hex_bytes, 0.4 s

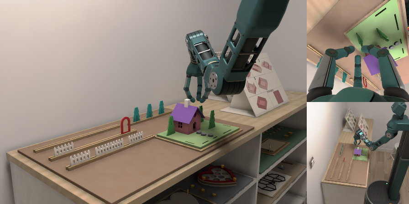R 178 270 1201, 1 100 -2, -29 -2 -96, 21, tips 0 -19 152, 16 10 153, -17 10 153. Base. Camera 1193, 0 23 97, 100 1 0

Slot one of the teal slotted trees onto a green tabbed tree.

59D7CA7AC85C690ACED68800800800800800800800800800800800800
